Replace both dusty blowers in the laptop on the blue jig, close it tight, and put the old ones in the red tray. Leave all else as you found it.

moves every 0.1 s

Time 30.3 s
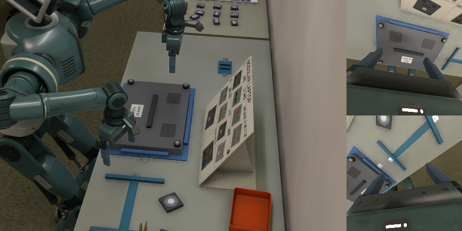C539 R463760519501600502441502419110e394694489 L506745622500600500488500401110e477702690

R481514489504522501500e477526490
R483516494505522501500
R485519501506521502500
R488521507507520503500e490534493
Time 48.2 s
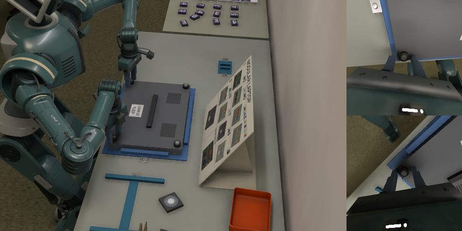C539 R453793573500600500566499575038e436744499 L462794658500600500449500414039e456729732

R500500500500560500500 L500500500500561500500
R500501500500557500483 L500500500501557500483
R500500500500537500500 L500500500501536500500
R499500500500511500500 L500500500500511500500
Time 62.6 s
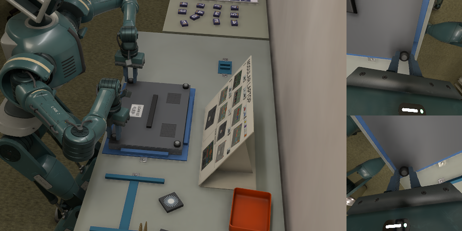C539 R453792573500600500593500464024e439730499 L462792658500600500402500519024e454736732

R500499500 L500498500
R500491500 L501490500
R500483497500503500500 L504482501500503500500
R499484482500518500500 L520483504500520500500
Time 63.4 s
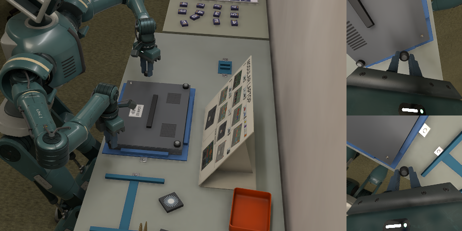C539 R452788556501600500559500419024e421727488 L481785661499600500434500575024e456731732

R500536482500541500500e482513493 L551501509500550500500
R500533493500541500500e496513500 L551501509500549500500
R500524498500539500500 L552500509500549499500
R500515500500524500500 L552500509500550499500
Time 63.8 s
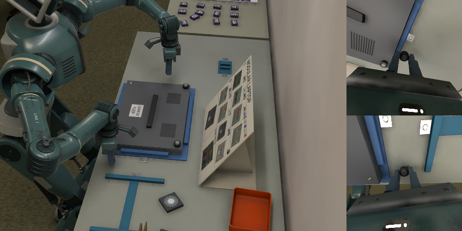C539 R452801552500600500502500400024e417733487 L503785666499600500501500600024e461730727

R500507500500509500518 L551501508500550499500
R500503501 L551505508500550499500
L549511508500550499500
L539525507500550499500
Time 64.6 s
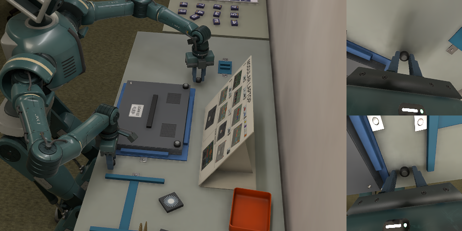C539 R452803552500600500494500400042e417734487 L532801672500600500599500512024e471737713

L500509500500511500518
hold
L499501500
L500501500
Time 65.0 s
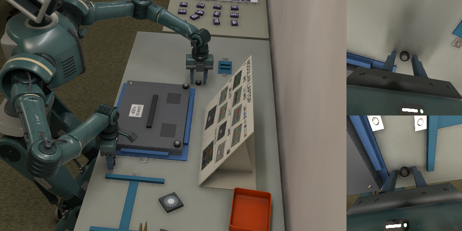C539 R452803552500600500494500400042e417734487 L532803672500600500600500502042e471738713

hold
hold
hold
R500493500 L500491500
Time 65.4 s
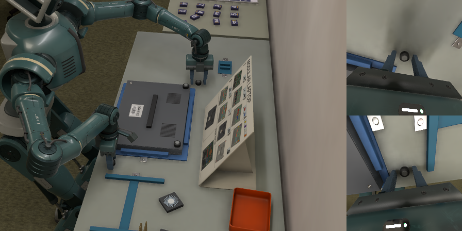C539 R452803552500600500494500400042e417734487 L532803672500600500600500502042e471738713

R500485500500503500500 L500481500500504500500
R501480500500522500500 L499475499500522500500
R502478500501542500500 L498473497500541500500
R507476501501551500500 L494472492500550500500
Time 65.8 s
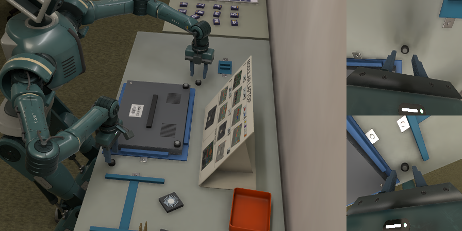C539 R453794552500600501454501411042e416732486 L531792671500600500593500462042e471734714

R512475503500553500500e510491503 L489473486500552500500e501485501
R517480505500553500500e516492506 L486482481500552500500
R520485506500554500500e518496507 L484490478500552501500
R524492506501554500500e519497508 L482497476500552501500
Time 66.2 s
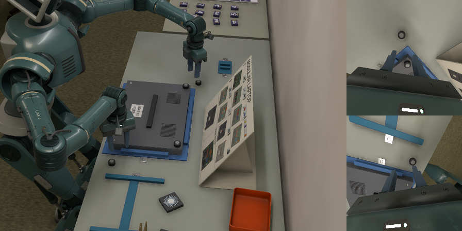C539 R460786554500600500405500470042e422729488 L525785662500600500540500408042e471729714

R528496507501553500500 L482500476500551500500
R528498507500553500500 L483502477500552500500
R525499506500553500500 L485503480500552500500
R524500506500553500500 L490507487500552500500
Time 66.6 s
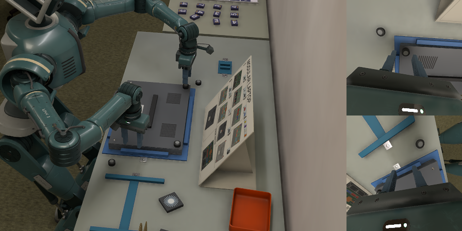C539 R472786557500600500412500547042e431729493 L518786653500600500464500407042e472730712

R525500507500554500500 L495508495500549500500
R527500507500554499500e518498512 L499506499500530500500
R528500507500553499500 L500502500500511500500
R527499507500553499500
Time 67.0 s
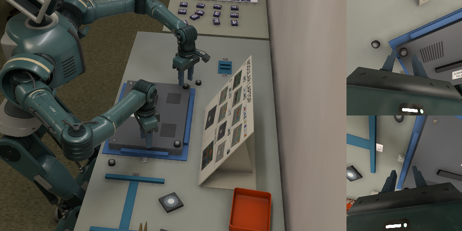C539 R483785560500600500471500596042e439729498 L518788652500600500433500426042e472731711

R525500507501553500500
R525500506501554500500
R524500506500553500500
R526500506500553500500
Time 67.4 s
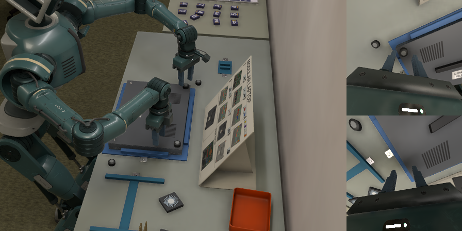C539 R494785563500600500548500588042e445730504 L518788652500600500433500426042e472731711

R528500507500553499500
R527500507500553499500e516499518
R525500506500553500500e514496516
R522502505500554500500e512500515 Le501498499
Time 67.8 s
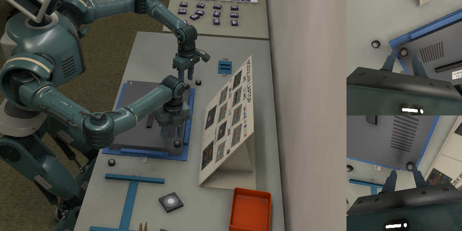C539 R505786566500600500596500527042e452730512 L518789652500600500433500426042e472731711

R518505504500554500500e509503512
R510506503500553499500e505502507 L501498500500500500500
R503507501500549500500e501504502
R501504500501531500500e500505501 L500500500
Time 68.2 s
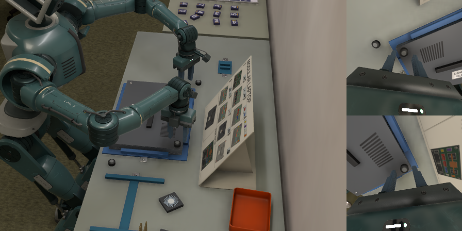C539 R509788567500600500590500456042e454731516 L518788652500600500433500426042e472730711

R500501500500512500500e500503501
R500500500
hold
R500501500 L500501500
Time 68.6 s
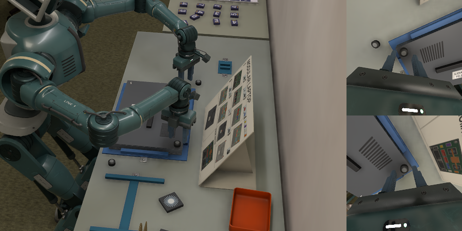C539 R509788567500600500588500452042e454732516 L518789652500600500433500426042e472729711

R499505500500501500500 L501505500500501500500
R499511499 L501510500
R499513499501502500500 L501513500500501500500
R500512499501502500477 L501512500499501500477
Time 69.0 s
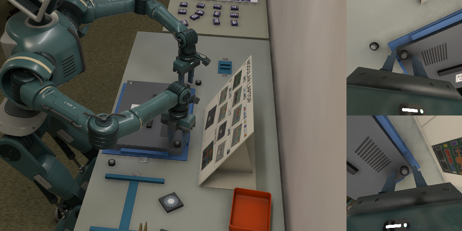C539 R509793567500600501587500450041e454734515 L518793652500600500432500427041e473731711

R500508499 L501508500
R500504500 L501504500
hold
R500501500500496500500 L500501500501496500500
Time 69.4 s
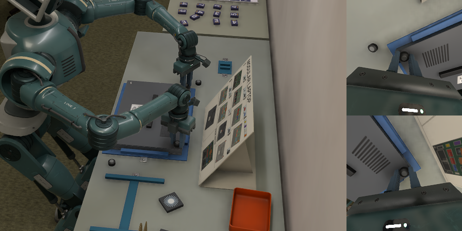C539 R509794567500600501587500450024e454735516 L518794652500600499432499427024e472732711

R500501500500476500500 L500501500501475500500
R500501500500453500500 L500500500500453500500
R500500500499441499500 L500500500500441500500
R500500500500439499500 L500500500500440500500
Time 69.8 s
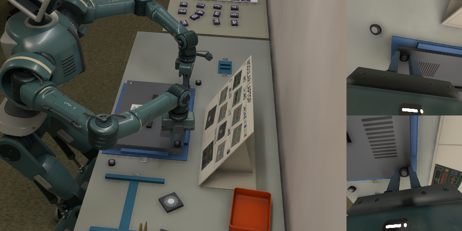C539 R509794567500600500599500516024e454734515 L519794652500600500494500400024e472733711

R500500500500439499500 L500500499500439500500
R501500500500440499500 L500500499500440500500
R501500500500439499500 L500500499500440500500
R501500500500439499500 L500500499500439500500
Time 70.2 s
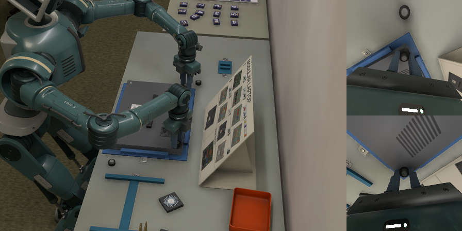C539 R508794567499600500549500587024e454734516 L518794653500600500574500433024e472734711

R501500500500439499500 L500500499500439500500
R501500501500439499500 L500500498500440500500
R501500501500439499500 L501500498500440500500
R501500501500440499500 L501500498499440500500
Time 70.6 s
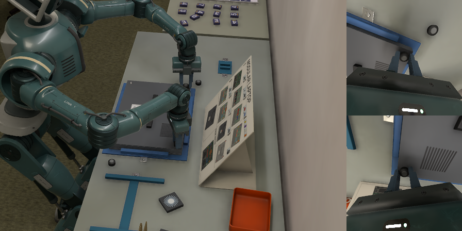C539 R508794566500600500462500592024e454733515 L518794653500600500599500517024e472735711

R501500501500440499500e501495500 L501500498499439500500
R501500502501439499500 L501500498499440500500e501500499
R501500502501439499500 L501500498499440500500
R501500502500439499500 L501500498499439500500
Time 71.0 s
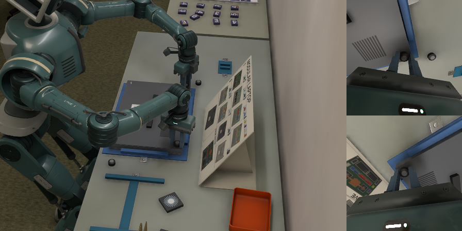C539 R509794566500600500404500528024e454732515 L518794652500600501549499587024e472736711

R501500502500439499500 L501500499499439500500
R501500502501439500500 L502500499499439500500
R500500502500440500500 L502500499499440500500
R500500502500440500500 L502500499499440499500
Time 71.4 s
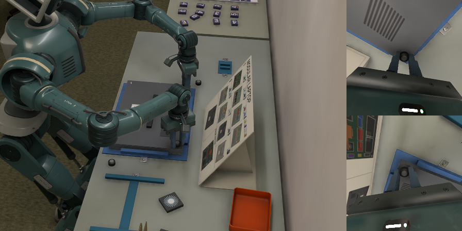C539 R509794566500600500418500443024e454731515 L518794652499600501462499592024e472738711

R500500502500439500500 L501500499499440499500
R500500502500438500500 L501500500499439499500
R499500502500439500500 L501500500499439499500e500502500
R499500501500440500500 L501500500499439499500
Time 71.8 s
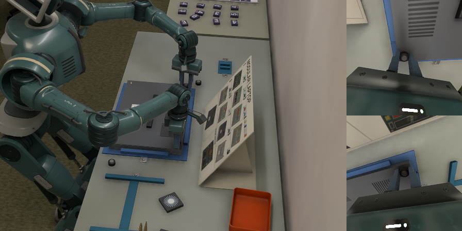C539 R509794566500600500494500400024e454731515 L518794652499600500404499528024e472739710

R499500501500439500500 L501500500499439499500
R499500501500443500500 L501500500500443499500
R499500501500464500500 L500500500500465499500
L500500500500487499500
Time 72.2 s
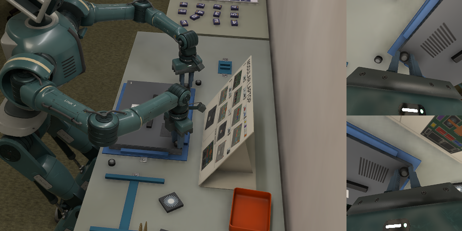C539 R509794567500600500556500417024e454731515 L519794652499600500407499463024e472740710

R499501501500498500500
hold
R499501500500500500514 L500500500500500499514
R499501500500499500500
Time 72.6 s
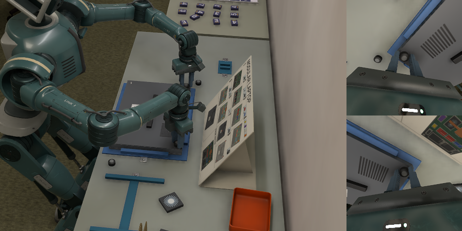C539 R509794567500600500557500418028e454731515 L519794652499600500407499462031e472740710

R499501500500503500500e500497500 L500500500500503499500
R501500500500524500500e500497500 L500501500500523500500
R501499500500547500500 L500501500500547500500
R500500500500559500500 L500500500500559500500
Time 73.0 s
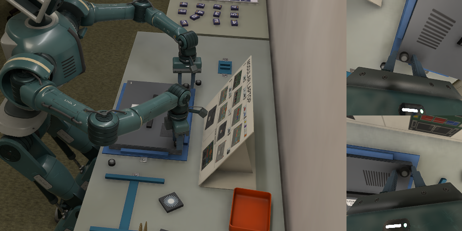C539 R509794567500600500516500401038e454731516 L519794652499600500400500507038e472740710

R500499500500560500500 L500499500500560499500e501493501
R499500500500561500500 L500500500500561499500
R500500500501560500500 L500500500500560500500
R500500500501560500500 L500500500500560500500
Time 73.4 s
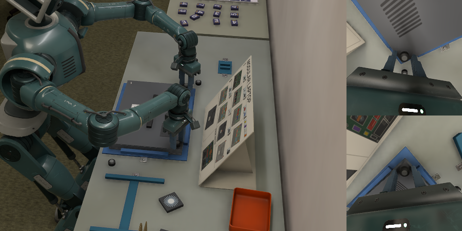C539 R509794567500600501433501426038e454731515 L518794652500600500443500582038e472738711

R500500500500561500500 L500500500500561500500
R500500500500561500500e501498501 L500500500500561499500
R500500500500560500500 L500500500500560499500
R500500500501561500500 L500500500500560500500
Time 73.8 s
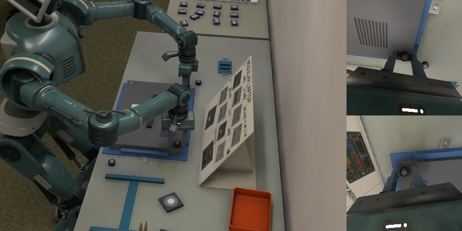C539 R509794567500600500400500507038e454731515 L518794652500600500529500596038e472737711

R500500500501561500500 L500500500500560500500
R500500500500561500500 L501500500500561500500
R500500500500560500500 L500500501500561500500
R500501500500560500500 L500500500500560500500
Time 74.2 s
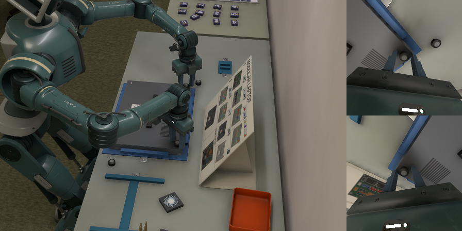C539 R509794567500600500444500583038e454732515 L519794652500600500593500537038e472736711

R500500500500561500500 L500500500500560499500
R500500500501561500500e500497499 L500500500500561499500
R500500500501560500500 L500500500500561500500e501494500
R500500500500560500500 L500499500500560500500
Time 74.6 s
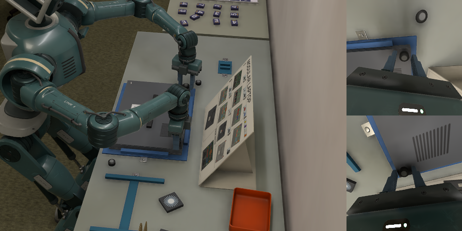C539 R509794567501600501530499595038e454732515 L519794652500600500586500450038e472735711

R500500500500561501500 L500499500500561500500
R500500500500560501500 L499501500501560500500
R500500500500561500500 L500500500501561500500
R500500500500560500500 L500500500500560500500
